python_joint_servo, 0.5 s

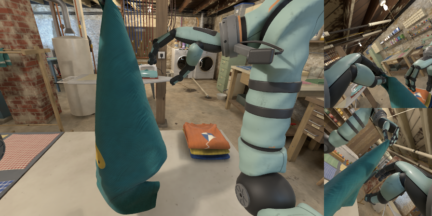R joints 96 14 16 94 103 -126 39, 546 -25 425, 26 56 -79, 33 72 62, 46, tips 13 10 105, 18 68 105, 3 68 105. L joints 113 31 7 82 100 -125 67, 544 78 547, 30 -57 -77, -71 41 -58, 0, tips 14 -32 105, 19 -43 106, 5 -40 105. Torso joints 139. Base. Head -3 9. Camera 238 -5 480, 91 -5 -41, -5 -100 1
right.servo_j([1.672, 0.241, 0.271, 1.646, 1.803, -2.196, 0.674])
right.gripper.move(0.046)
right.move_thumb(0.013, 0.010, 0.105)
right.move_index(0.018, 0.068, 0.105)
right.move_middle(0.003, 0.068, 0.105)
left.servo_j([1.971, 0.539, 0.118, 1.440, 1.740, -2.184, 1.176])
left.gripper.move(0.000)
left.move_thumb(0.014, -0.032, 0.105)
left.move_index(0.019, -0.043, 0.106)
left.move_middle(0.005, -0.040, 0.105)
torso.move(0.139)
base.move(0.000, 0.000, 0.000)
head.move(-0.052, 0.151)

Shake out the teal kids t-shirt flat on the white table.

right.servo_j([1.674, 0.295, 0.263, 1.645, 1.857, -2.215, 0.709])
right.move_index(0.018, 0.069, 0.105)
right.move_middle(0.004, 0.068, 0.105)
left.servo_j([1.972, 0.538, 0.118, 1.440, 1.739, -2.184, 1.176])
left.move_thumb(0.015, -0.054, 0.096)
left.move_index(0.016, -0.028, 0.099)
left.move_middle(0.004, -0.033, 0.101)
head.move(-0.052, 0.154)
